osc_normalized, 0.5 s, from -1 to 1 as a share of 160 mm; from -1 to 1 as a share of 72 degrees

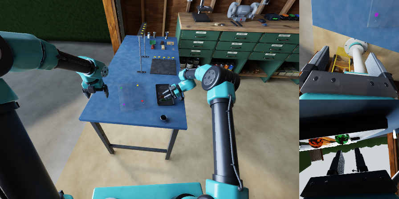R 707 -155 57, -13 85 -51, -99 -16 -1, 29. L 576 272 222, 0 0 -100, 0 -100 0, 94. Camera 49 -4 740, 68 -3 -74, -4 -100 0

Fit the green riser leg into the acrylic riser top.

[0.003, -0.008, -0.136, 0.007, 0.006, 0.000, 0.39, 0.000, 0.000, 0.000, 0.000, 0.000, 0.000, -1.00]
